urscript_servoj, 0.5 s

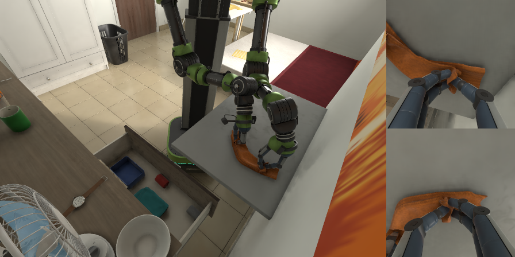R joints -39 23 85 -20 -72 -141, 554 130 873, 0 9 -100, -100 -4 0, 0, tips 0 -10 145, 12 4 146, -12 4 146. L joints -2 25 81 -22 -81 -118, 678 210 873, 10 -23 -97, 55 82 -14, 0, tips 0 7 145, 12 -7 145, -12 -6 147. Torso joints 619. Base. Camera 1072 -115 1487, -68 6 -73, 1 100 7
servoj([-0.6844, 0.3969, 1.4793, -0.3543, -1.2625, -2.4688]) # right
rq_move(255) # right
set_thumb([0.000, -0.010, 0.145]) # right
set_index([0.012, 0.004, 0.146]) # right
set_middle([-0.012, 0.004, 0.146]) # right
servoj([-0.0360, 0.4450, 1.4183, -0.3853, -1.4062, -2.0658]) # left
rq_move(255) # left
set_thumb([0.000, 0.007, 0.145]) # left
set_index([0.012, -0.007, 0.145]) # left
set_middle([-0.012, -0.006, 0.147]) # left
set_torso([0.619])
set_base([0.000, 0.000, 0.0000])

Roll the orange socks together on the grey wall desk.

set_thumb([0.000, 0.010, 0.134]) # right
set_index([0.012, -0.011, 0.138]) # right
set_middle([-0.012, -0.012, 0.138]) # right
servoj([-0.0320, 0.4799, 1.3681, -0.4130, -1.4130, -2.0829]) # left
rq_move(159) # left
set_thumb([0.000, 0.032, 0.145]) # left
set_index([0.012, -0.032, 0.147]) # left
set_middle([-0.012, -0.032, 0.146]) # left
set_base([0.000, 0.000, 0.0003])
